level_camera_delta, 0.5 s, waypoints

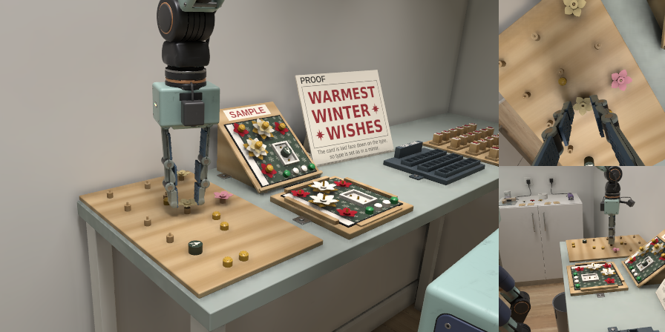R -94 316 742, 0 100 0, 93 0 37, 32. Base. Camera 363, 1 34 94, 100 -4 0

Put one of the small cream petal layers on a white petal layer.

R578456535500515500495 B500500500
